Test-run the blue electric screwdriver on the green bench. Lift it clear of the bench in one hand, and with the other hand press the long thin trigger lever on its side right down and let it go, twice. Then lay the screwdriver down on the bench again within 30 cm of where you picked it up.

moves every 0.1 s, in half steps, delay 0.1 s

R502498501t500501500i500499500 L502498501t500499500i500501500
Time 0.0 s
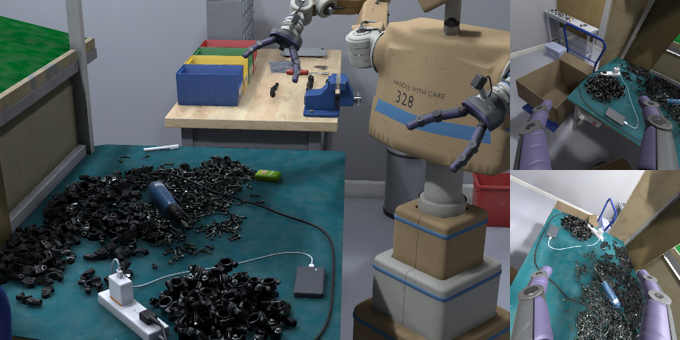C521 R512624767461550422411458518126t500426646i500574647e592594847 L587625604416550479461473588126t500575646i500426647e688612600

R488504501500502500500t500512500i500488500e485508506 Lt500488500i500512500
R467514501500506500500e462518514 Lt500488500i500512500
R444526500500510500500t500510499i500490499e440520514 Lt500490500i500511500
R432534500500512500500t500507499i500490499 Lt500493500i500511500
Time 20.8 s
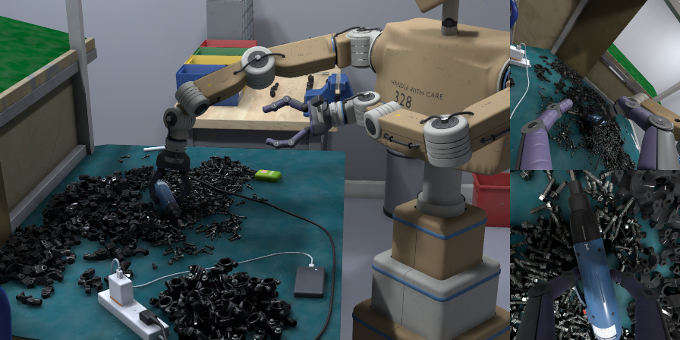C521 R440714749483598487402482491038t500473646i500528646e505625770 L510643696402518508493430571070t500544646i500457646e602632633

hold
hold
R506496500t500516495i500476492
Rt500501500i500499500
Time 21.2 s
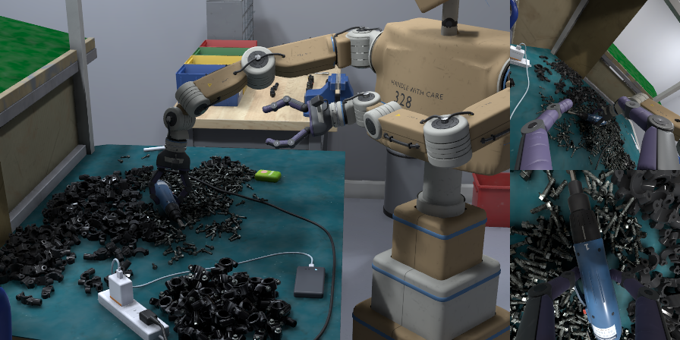C521 R440714749483598487402482492038t500473646i500528646e505625770 L510643696402518508493430571070t500544646i500457646e602632633

Rt500498500i500502500
Rt500497500i500504500
Rt500490499i500510500
Rt500486499i500513500
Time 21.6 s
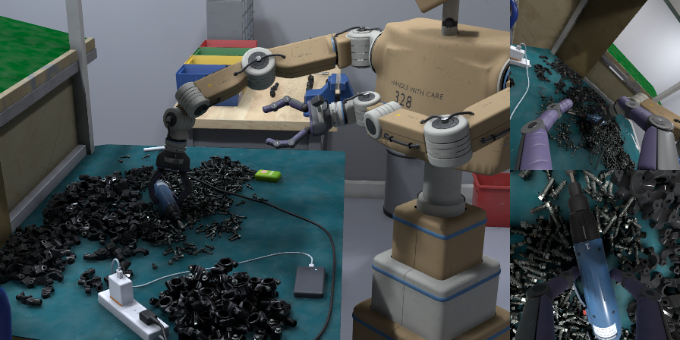C521 R439714749483598487402482492044t500470647i500531646e505625769 L510643696402518508493430571070t500544646i500457646e602632633

Ri500508500
Rt500496500i500503500
hold
hold
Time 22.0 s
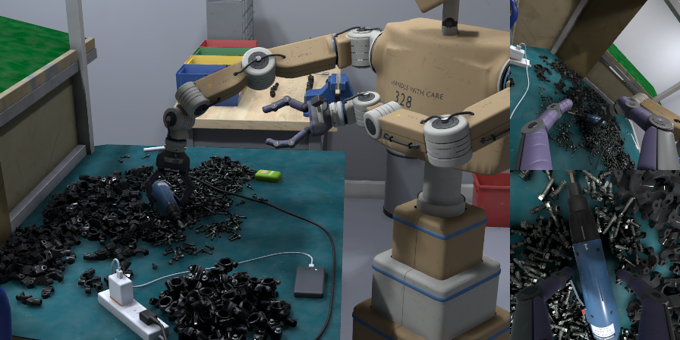C521 R439714749483598487402482492066t500458646i500541646e505625769 L510643696402518508493430571070t500544646i500457646e602632633

Rt500500501
Rt500501500
hold
hold
R509486502
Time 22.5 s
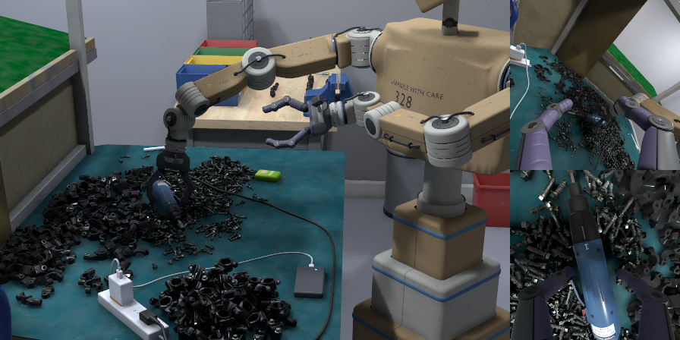C521 R440714749483598487402482492065t500459646i500541646e505625769 L510643696402518508493430571070t500544646i500457646e602632633

R513472501
R516452498
R522436496
R524422496
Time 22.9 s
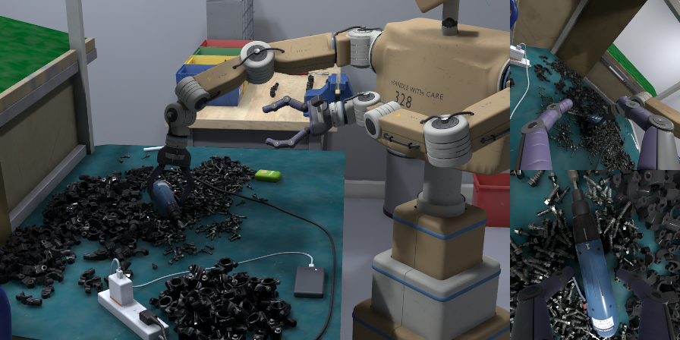C521 R440710749483598487402481492065t500459646i500541646e504620773 L510643696402518508493430571070t500544646i500457646e602632633

R526412497
R526410497
R526412497
R524424498
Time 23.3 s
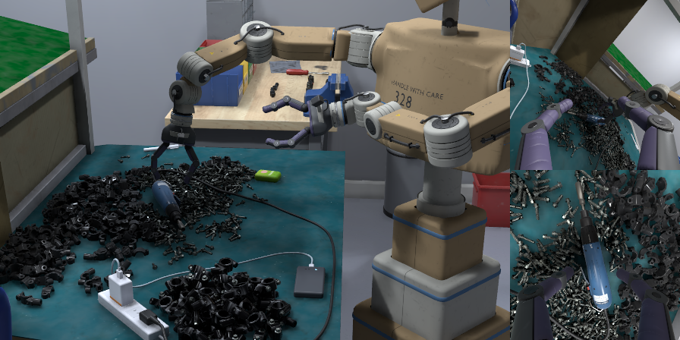C521 R444694748482597487402481491065t500459646i500541646e504608783 L510643696402518508493430571070t500544646i500457646e602632633

R520436499
R515456500
R508476500
R506492498
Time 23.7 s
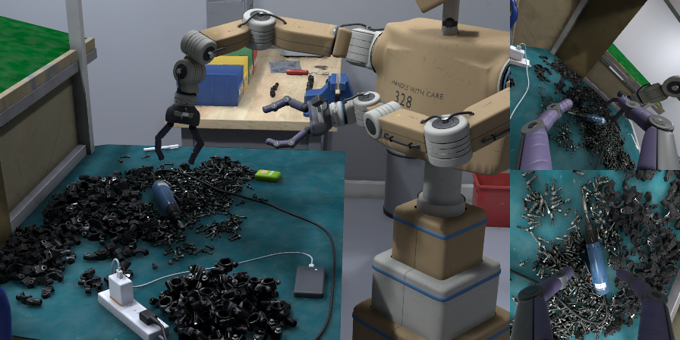C521 R448681748482598487402481491065t500459646i500541646e505601786 L510643696402518508493430571070t500544646i500457646e602632633

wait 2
R504496501
hold
R504498499
hold
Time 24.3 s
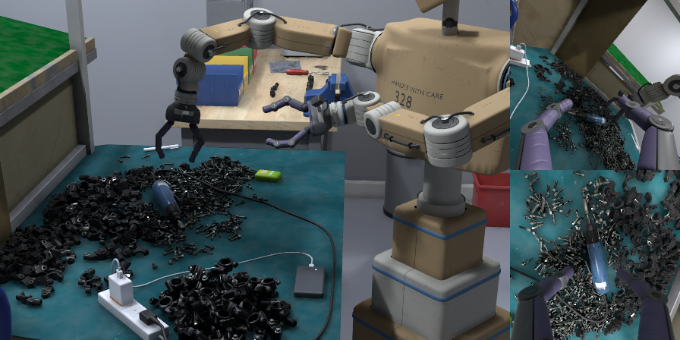C521 R448680748483598487402482491065t500459646i500541646e505601786 L510643696402518508493430571070t500544646i500457646e602632633

hold
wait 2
Rt500495502i500505502
Rt500484503i500515503
Rt500474501i500526501
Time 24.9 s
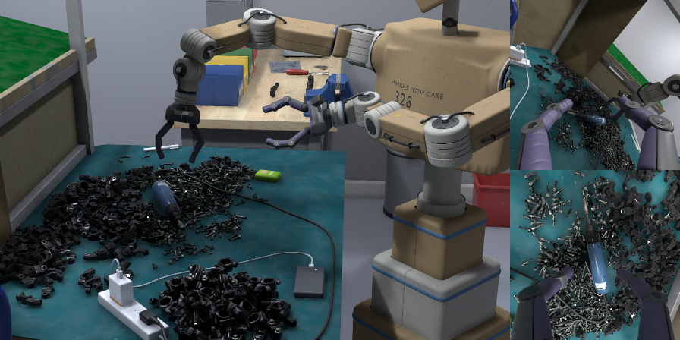C521 R448681748483598487402482491067t500458647i500542647e505601786 L510643696402518508493430571070t500544646i500457646e602632633

Rt500476499i500526498
Rt500483497i500518497
hold
Rt500496499
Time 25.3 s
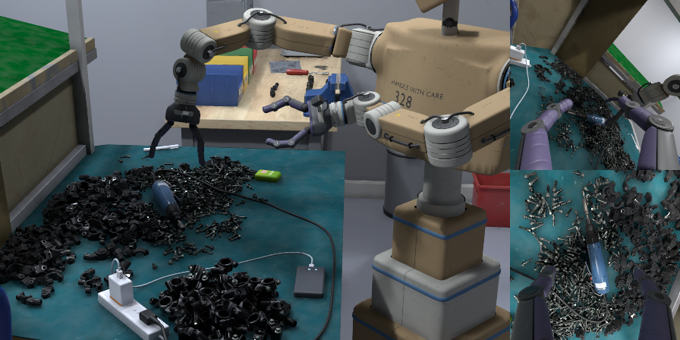C521 R448681748483598487402482491125t500429647i500571647e505601786 L510643696402518508493430571070t500544646i500457646e602632633

hold
hold
R516500504502496499500t500508500i500491500
R527502507502492499500t500513500i500488500
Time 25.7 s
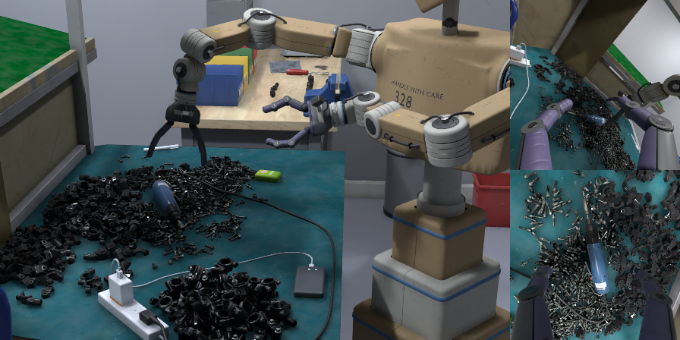C521 R448681748483598487402482491126t500425646i500573646e505601786 L510643696402518508493430571070t500544646i500457646e602632633

R534502512504490499500t500511500i500488500
R539504513503490497500t500508500i500489500
R545508515505488495500t500506500i500488500
R550508516505486495500t500505500i500488500
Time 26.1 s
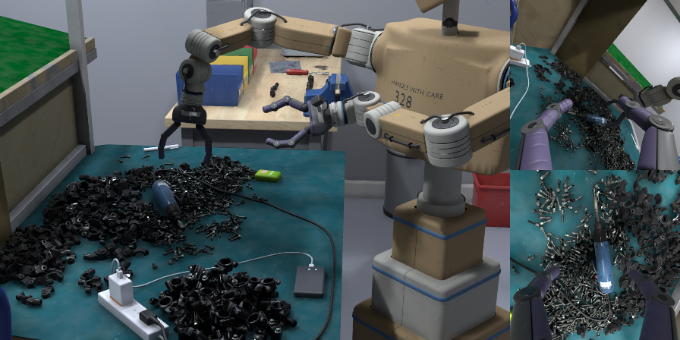C521 R453682750484598488403483485103t500439647i500559647e506601791 L510643696402518508493430571070t500544646i500457646e602632633

R552508517505484497500t500506499i500489499e507496527
R555508519505484497500t500507500i500488494
R557510518505484495500t500508500i500488489
R558510518505484495500t500508500i500487486
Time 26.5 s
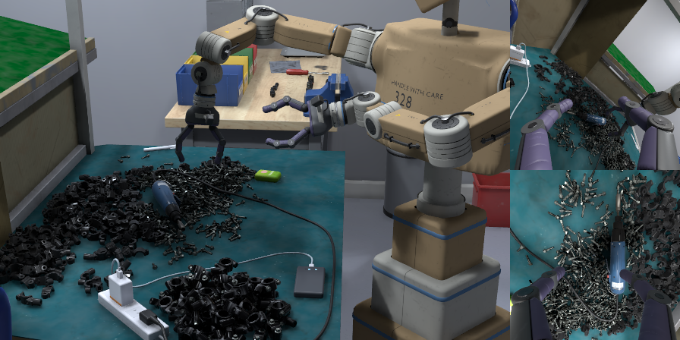C521 R463684753488599490404486474079t500447646i500543645e508601798 L510643696402518508493430571070t500544646i500457646e602632633

R557510518505484495500t500508497i500489490
R555510519505484495500t500509493i500490494
R557512518507484494500t500509490i500491498
R557512520507484494500t500512487i500488499
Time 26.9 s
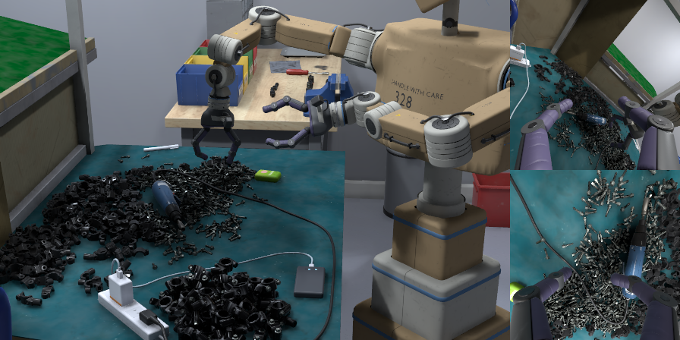C521 R474687757492599492408490463053t500458643i500528631e509602804 L510643696402518508493430571070t500544646i500457646e602632633

R555514519505486495500t500510491i500495500
R555518519505486495500t500508495i500495500
R552520517505486495500t500505498i500497500
R552522517503488497500t500505499i500497500
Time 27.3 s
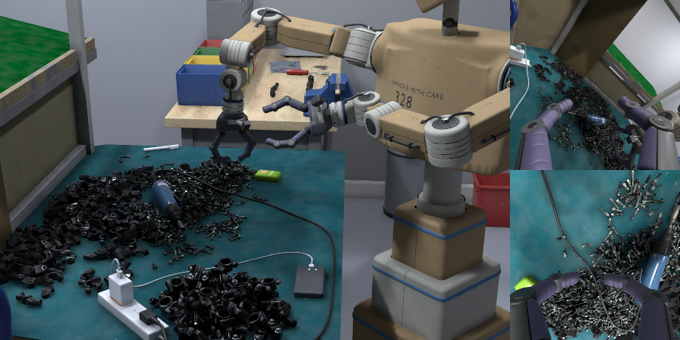C521 R485691761496600496412494453031t500471631i500519631e511605809 L510643696402518508493430571070t500544646i500457646e602632633

R550526516503490497500t500507500
R547528514503490497500t500506500e503508510
R541532514503490497500t500505500e501508504
R537534513503492497500t500504500e499510504
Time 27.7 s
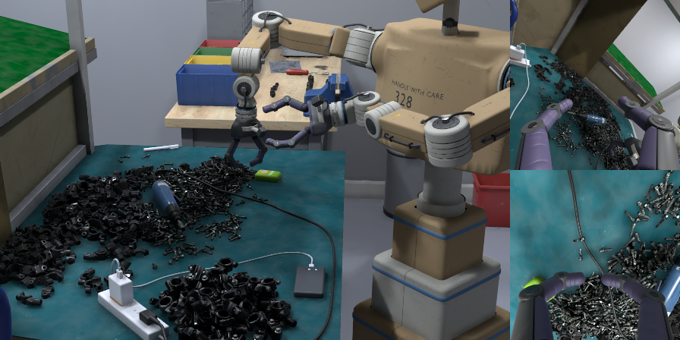C521 R495697765498600498416497446021t500479630i500516630e512607812 L510643696402518508493430571070t500544646i500457646e602632633

R530536511501494498500t500500499i500498499
R522534506t500503498i500492497
R516532504502498499500t500501499i500498499
R509528504t500505499i500494498
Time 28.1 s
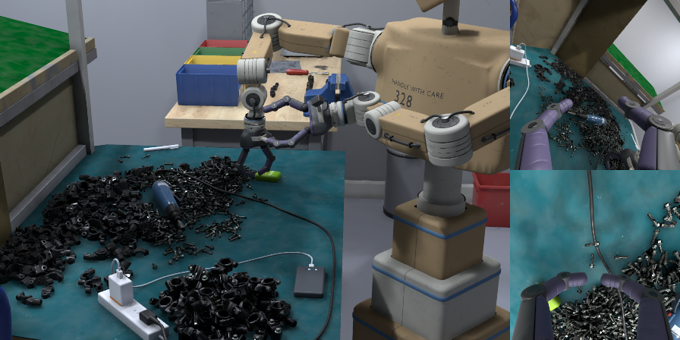C521 R501705767500600499419499442015t500482629i500514629e512610813 L510643696402518508493430571070t500544646i500457646e602632633

R506522500500498500500t500500502i500504502e495518495
R504518501
R504510501
hold
